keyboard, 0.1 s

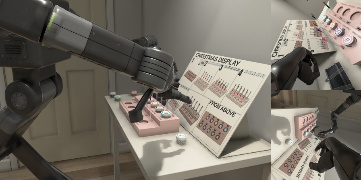R 127 190 612, 77 50 40, -47 0 88, 25, tips 15 19 125, 15 75 126, 6 43 74, -10 40 66, -21 39 59. L 158 252 1059, 36 93 11, -37 3 93, 0, tips 18 -39 106, 19 -52 108, 6 -43 74, -10 -40 66, -22 -39 60. Base. Camera 367, 0 26 96, 100 0 0

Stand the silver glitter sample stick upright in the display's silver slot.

L> d3 f14 w8 k1 j4
